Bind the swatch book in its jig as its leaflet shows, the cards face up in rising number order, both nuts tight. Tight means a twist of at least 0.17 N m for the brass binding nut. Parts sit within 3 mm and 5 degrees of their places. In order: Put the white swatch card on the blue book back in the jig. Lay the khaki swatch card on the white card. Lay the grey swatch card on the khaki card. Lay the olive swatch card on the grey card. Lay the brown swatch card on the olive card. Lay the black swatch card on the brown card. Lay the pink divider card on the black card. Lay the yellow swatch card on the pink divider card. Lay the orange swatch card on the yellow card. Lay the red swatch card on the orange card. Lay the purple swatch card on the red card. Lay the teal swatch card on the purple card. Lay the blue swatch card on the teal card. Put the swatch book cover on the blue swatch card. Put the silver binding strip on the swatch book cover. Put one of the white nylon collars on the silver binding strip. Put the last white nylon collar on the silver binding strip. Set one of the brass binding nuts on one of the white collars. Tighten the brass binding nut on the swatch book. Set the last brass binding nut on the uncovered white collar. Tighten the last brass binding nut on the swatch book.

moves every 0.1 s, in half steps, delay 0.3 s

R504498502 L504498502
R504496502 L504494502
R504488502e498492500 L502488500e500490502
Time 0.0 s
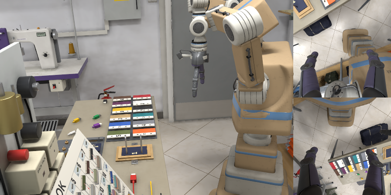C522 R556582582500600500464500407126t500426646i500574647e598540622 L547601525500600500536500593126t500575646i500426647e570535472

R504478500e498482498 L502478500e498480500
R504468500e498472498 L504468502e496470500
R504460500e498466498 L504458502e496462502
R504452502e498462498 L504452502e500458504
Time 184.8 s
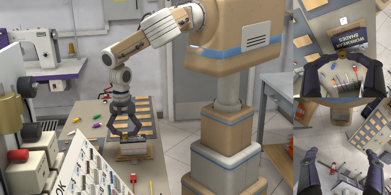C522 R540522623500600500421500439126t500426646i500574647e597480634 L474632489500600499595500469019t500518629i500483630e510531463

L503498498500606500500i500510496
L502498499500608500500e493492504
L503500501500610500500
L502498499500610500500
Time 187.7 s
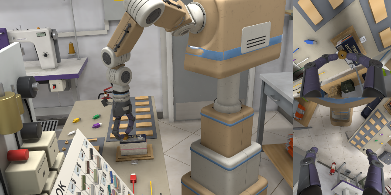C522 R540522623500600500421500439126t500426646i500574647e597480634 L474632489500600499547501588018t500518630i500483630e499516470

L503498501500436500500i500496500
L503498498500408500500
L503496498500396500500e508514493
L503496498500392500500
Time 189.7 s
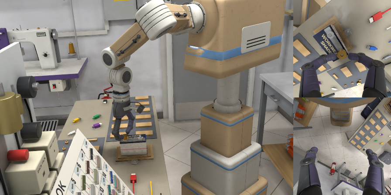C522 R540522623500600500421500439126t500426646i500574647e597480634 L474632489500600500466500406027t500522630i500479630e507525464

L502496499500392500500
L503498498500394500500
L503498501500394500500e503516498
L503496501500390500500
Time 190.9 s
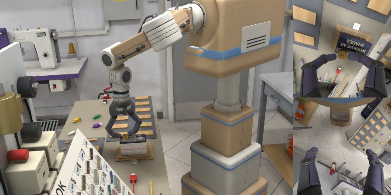C522 R540522623500600500421500439126t500426646i500574647e597480634 L474632489500600500589500545027t500522630i500479630e511534462

hold
Lt500494500i500505500
L504496500501502502500
L504496500501504502500i500505500
L504498500500508500500t500502500i500501500e502508499
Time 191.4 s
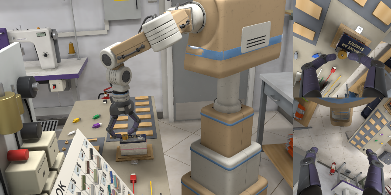C522 R540522623500600500421500439126t500426646i500574647e597480634 L474632489500600500584500554027t500522630i500479630e511534462

L503498501500520500500t500500499i500503498
L503498501500536500500t500498498i500506497
L504498500500566500500t500498499i500504498
L503496501501594502500t500496499i500506498
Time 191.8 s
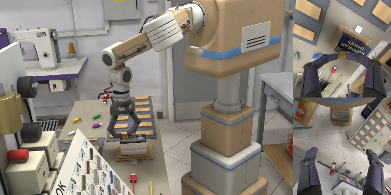C522 R540522623500600500421500439126t500426646i500574647e597480634 L474632489500600500586500551019t500518630i500482631e512534462

L504496500500604500500i500507497e496488500
L503496501500606500500t500495498i500507497
L502498499500608500500i500509496e492490502
L502498499501608502500t500494497i500510495
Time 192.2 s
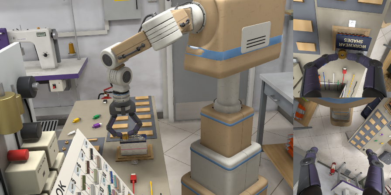C522 R540522623500600500421500439126t500426646i500574647e597480634 L474632489500600500600500507018t500518629i500483630e511532463

L502498499501608502500
L502498499500608500500e490490503
L502498499498606501500
L503498498498610501500
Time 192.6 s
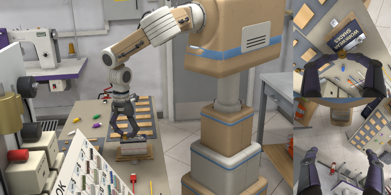C522 R540522623500600500421500439126t500426646i500574647e597480634 L474632489500600501576501435018t500518630i500483630e510530463

L504498500500608500500e490488506
L504498500500606500500
L503498501500608500500e492492502
L502498499500608500500
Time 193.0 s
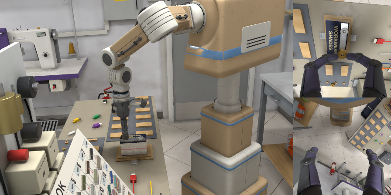C522 R540522623500600500421500439126t500426646i500574647e597480634 L474632489500600500505500400018t500518630i500483630e508527464

L502498499500610500500
L503498498500606500500e491490505
L503498501500608500500
L503498501501606502500
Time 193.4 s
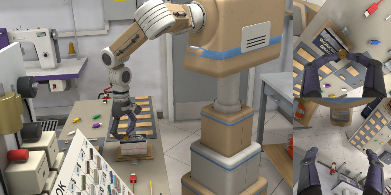C522 R540522623500600500421500439126t500426646i500574647e597480634 L474632489501600500432501427018t500518630i500483630e506525465

L502498499501608502500e493490504
L502498499500608500500
L502498499500608500500
L502498499500608500500e495492503
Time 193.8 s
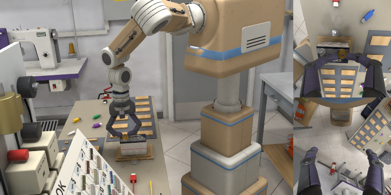C522 R540522623500600500421500439126t500426646i500574647e597480634 L474632489501600500400501498018t500518630i500483630e504522466

L502498499501608502500
L503498501501608502500
L503498501500606500500e491492505
L503498501500608500500
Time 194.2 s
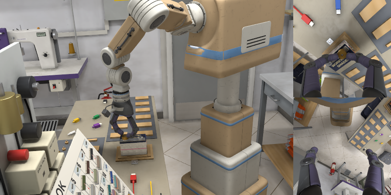C522 R540522623500600500421500439126t500426646i500574647e597480634 L474632489501600499429501570018t500518630i500483630e502520468

L503498501500606500500
L503498501500602500500
L503498501500564500500e497498502
hold
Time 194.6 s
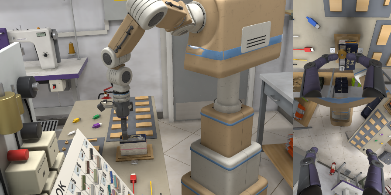C522 R540522623500600500421500439126t500426646i500574647e597480634 L474632489500600499500501600018t500518630i500483630e501517469

hold
hold
L503498501500496500500t500496498i500508497
L503498501500492500500t500499499i500503499
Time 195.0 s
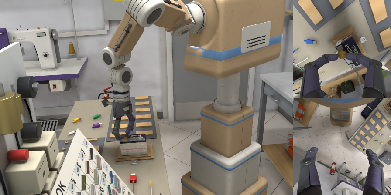C522 R540522623500600500421500439126t500426646i500574647e597480634 L474632489500600499547501588018t500518630i500483630e500516470

L503498501500482500500t500501500i500499500
L503498501501466502500t500503500i500497500
L503496501501436502500t500504500i500496500
L503496498500408500500e506510494
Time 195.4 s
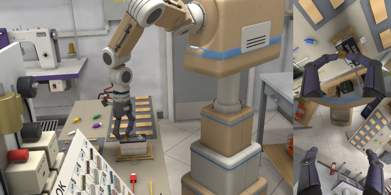C522 R540522623500600500421500439126t500426646i500574647e597480634 L474632489500600499545501590018t500518630i500483630e500516470

L503496498500394500500
L503498498500392500500i500499500
L503498498500392500500i500499500e506514494
L503498501500392500500
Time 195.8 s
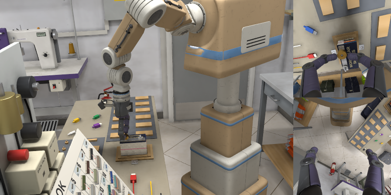C522 R540522623500600500421500439126t500426646i500574647e597480634 L474632489500600500502500600025t500521630i500480630e501517469

L503496501500392500500e506514494
L503496501500394500500
L502496499500394500500e506514494
L502498499500392500500
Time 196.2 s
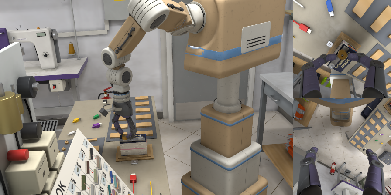C522 R540522623500600500421500439126t500426646i500574647e597480634 L474632489500600500429500570026t500522630i500479631e503519468

L502498499500390500500
L504496500500390500500e505516497
L504496500500394500500
L503496501500392500500e509520492
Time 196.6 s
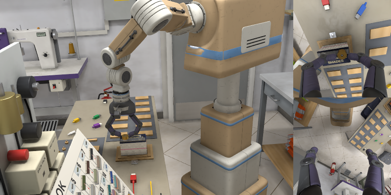C522 R540522623500600500421500439126t500426646i500574647e597480634 L474632489500600500400500499027t500522630i500479631e504522466

L503498501500392500500
L502498499500394500500
L502498499500394500500
L503496501500392500500e507514496
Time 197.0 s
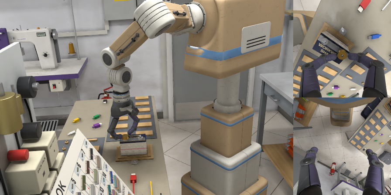C522 R540522623500600500421500439126t500426646i500574647e597480634 L474632489500600500432500426027t500522630i500479631e507525465

L503496501500392500500
L504496500500392500500
L504498500500392500500e509514495
L504498500500390500500
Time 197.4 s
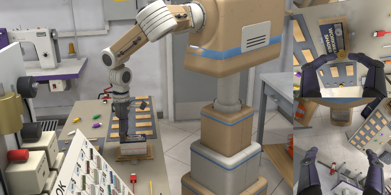C522 R540522623500600500421500439126t500426646i500574647e597480634 L474632489500600500505500400027t500522630i500479631e508527464

L500496500501394502500e508520498
L502496499501392502500
L503498501500392500500
L503496501500392500500e502516499
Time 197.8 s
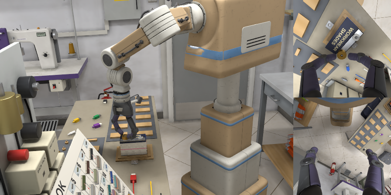C522 R540522623500600500421500439126t500426646i500574647e597480634 L474632489500600500576500435027t500522630i500479631e510530463

Re496496498 L503498501500392500500
L503498498500398500500
L503498498500436500500
L503496501501478502500
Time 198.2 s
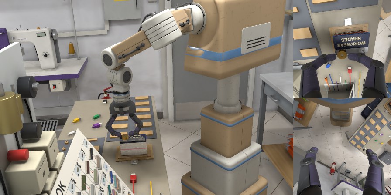C522 R540522623500600500421500439126t500426646i500574647e597481634 L474632489500600500600500508027t500522630i500479631e511533463

hold
hold
L503498501500502500500t500495500i500505500
hold
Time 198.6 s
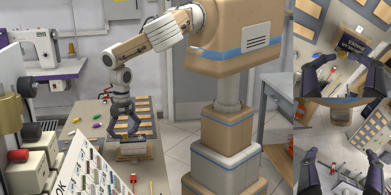C522 R540522623500600500421500439126t500426646i500574647e597480634 L474632489500600500584500554027t500522630i500479631e512534462

L503498501499504498500i500505500
L503496501499510498500t500497500i500504500
L503496501500520500500t500501500i500502499
L503498501500536500500t500499498i500505497e499502498
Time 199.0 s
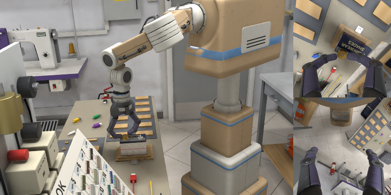C522 R540522623500600500421500439126t500426646i500574647e597480634 L474632489499600500584501554020t500518630i500482631e512534462

Re496502498 L503498501500566500500t500498498i500506497
L503498501500594500500t500496498i500507497
L504498500500606500500t500494498i500508497
L504496500500606500500
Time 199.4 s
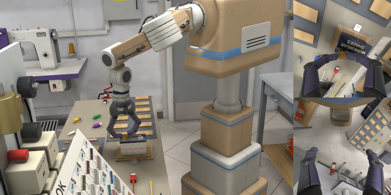C522 R540522623500600500421500439126t500426646i500574647e597480634 L474632489500600500591500540018t500518630i500483630e511534462

L503496501500608500500t500494497i500509496e490486503
L503498501500608500500i500510496
L502498499500608500500e490490503
L502498499500608500500
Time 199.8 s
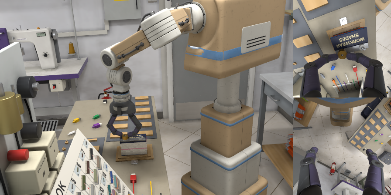C522 R540522623500600500421500439126t500426646i500574647e597480634 L474632489500600500595500469018t500518630i500483630e510531463

L503498498500608500500e493492504
L503498498500610500500
L503498498500606500500
L502498499500608500500e490490503
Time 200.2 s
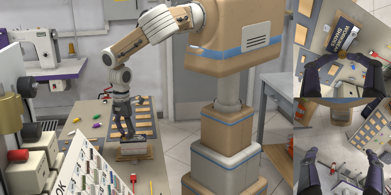C522 R540522623500600500421500439126t500426646i500574647e597480634 L474632489500600500544500410018t500518630i500484630e508529464

L502498499500610500500
L502498499500608500500
L504498500500606500500e493490504
L503498501501606502500
